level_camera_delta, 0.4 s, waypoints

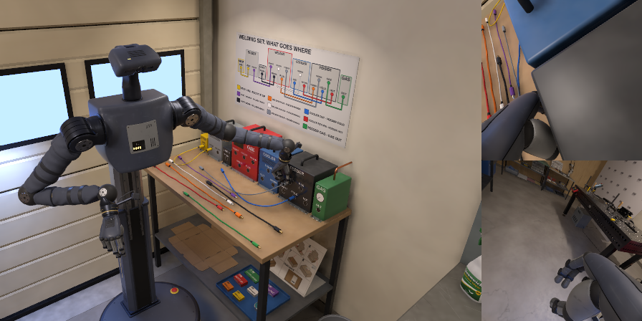R -414 954 1156, 19 98 -6, 14 -9 -99, 23, tips 15 28 124, 24 66 125, 6 66 125, -10 40 66, -21 39 59. L 264 996 1786, 33 91 -26, 63 -42 -65, 9, tips 12 -35 123, 24 -58 125, 6 -60 125, -10 -43 56, -22 -41 51. Base. Camera 1938, 1 44 90, 100 -3 0

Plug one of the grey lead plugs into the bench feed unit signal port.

R502500501500500500501t500499500i500500500m500500500l500500499 L513499505500500499491t507470486i497516494m499516492r500501500l501500500 B500500500
